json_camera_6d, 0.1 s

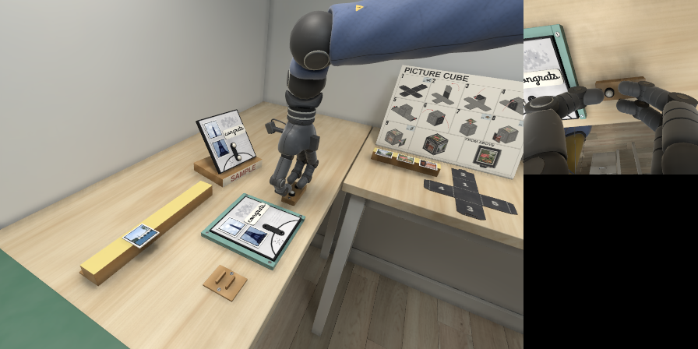R 73 34 688, -6 85 52, 62 -38 69, 19, tips 0 -21 158, 15 20 160, -15 20 160. Base. Camera 415, 7 -85 -52
{"arm": {"position": [0.073, 0.034, 0.688], "rotation": [-0.784, -0.361, 0.504, 0.618, -0.382, 0.687], "gripper": 0.019, "thumb": [0.000, -0.021, 0.158], "index": [0.015, 0.020, 0.160], "middle": [-0.015, 0.020, 0.160]}, "base": [0.000, 0.000, 0.000]}

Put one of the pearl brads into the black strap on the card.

{"arm": {"position": [0.072, 0.036, 0.689], "rotation": [-0.784, -0.361, 0.504, 0.618, -0.382, 0.687], "gripper": 0.019, "thumb": [0.000, -0.022, 0.159], "index": [0.015, 0.021, 0.161], "middle": [-0.015, 0.020, 0.161]}, "base": [0.000, 0.000, -0.001]}
